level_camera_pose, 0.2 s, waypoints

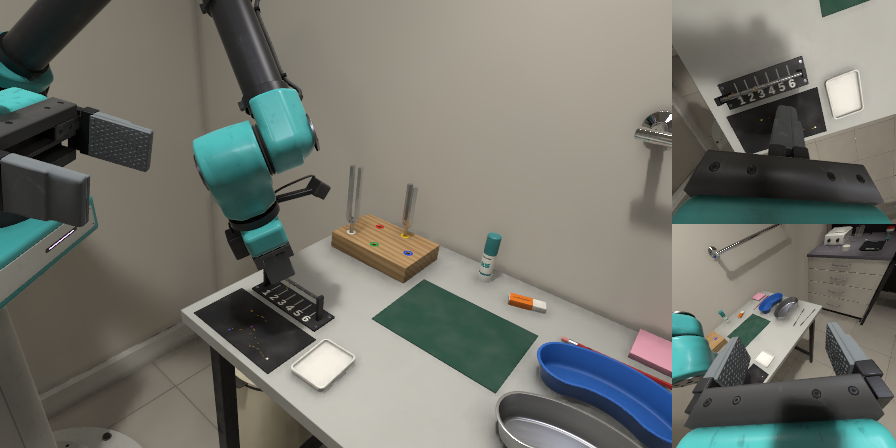R -172 141 332, 97 23 -6, -6 0 -100, 94. L -61 385 558, 31 94 12, 35 1 -94, 0. Camera 480, 3 47 88, 100 -6 0
R457535333597523494494500400094 L485596390531594512535501406000

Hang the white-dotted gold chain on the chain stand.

L483598381531595503508501400000
